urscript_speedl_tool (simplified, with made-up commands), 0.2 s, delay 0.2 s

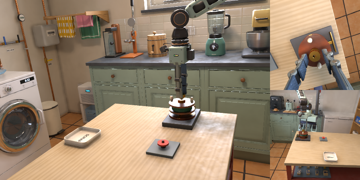R 160 304 912, -1 100 0, 49 1 87, 42. Base. Camera 431, -3 30 95, 100 9 0

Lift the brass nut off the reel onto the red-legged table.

speedl(in_tool([0.000, 0.000, 0.000, 0.00, 0.00, 0.00]), a=5)
rq_move(221)
set_base([0.000, 0.000, 0.00])
